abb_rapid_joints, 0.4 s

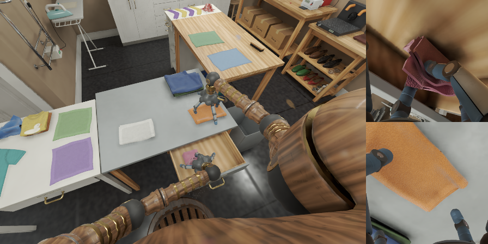R joints 59 48 -80 78 46 -88 -75, 703 -430 893, 2 0 -100, 0 100 0, 150, tips 0 -85 179, 146 0 157, 0 85 179, -146 0 157. L joints -22 15 -65 74 -21 -78 90, 412 -244 744, 56 0 -83, -83 0 -56, 3, tips 0 5 178, 129 0 171, 2 -18 181, -115 0 177. Torso joints 533. Base. Head -20 56. Camera 103 -29 1766, 52 -19 -83, -34 -94 0
T_ROB_R: MoveAbsJ [58.8,47.9,-80.3,77.5,46.4,-87.6,-74.7], vmax, fine, tool0;
T_ROB_R: g_MoveTo 150.4;
T_ROB_R: Set_thumb [0.0,-85.0,179.2];
T_ROB_R: Set_index [145.6,0.2,157.3];
T_ROB_R: Set_middle [0.0,84.9,178.9];
T_ROB_R: Set_ring [-146.3,0.0,157.3];
T_ROB_L: MoveAbsJ [-21.7,15.4,-64.5,73.9,-20.9,-78.4,89.7], vmax, fine, tool0;
T_ROB_L: g_MoveTo 3.1;
T_ROB_L: Set_thumb [0.0,5.2,178.4];
T_ROB_L: Set_index [129.3,0.1,170.9];
T_ROB_L: Set_middle [2.1,-17.5,181.1];
T_ROB_L: Set_ring [-115.4,0.0,177.2];
Set_torso [533.5];
Set_base [0.0,0.0,0.0];
Set_head [-19.9,56.0];

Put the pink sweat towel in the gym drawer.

T_ROB_R: g_MoveTo 150.3;
T_ROB_R: Set_thumb [0.0,-85.2,179.2];
T_ROB_R: Set_index [145.7,0.2,157.9];
T_ROB_R: Set_middle [-0.3,84.9,178.7];
T_ROB_R: Set_ring [-146.2,0.0,157.4];
T_ROB_L: MoveAbsJ [-23.3,17.0,-62.1,71.3,-12.2,-76.7,87.0], vmax, fine, tool0;
T_ROB_L: g_MoveTo 0.0;
T_ROB_L: Set_thumb [0.0,-25.9,153.3];
T_ROB_L: Set_index [129.5,0.1,171.0];
T_ROB_L: Set_middle [0.3,32.9,139.2];
T_ROB_L: Set_ring [-116.0,0.0,177.4];
Set_head [-19.8,56.0];
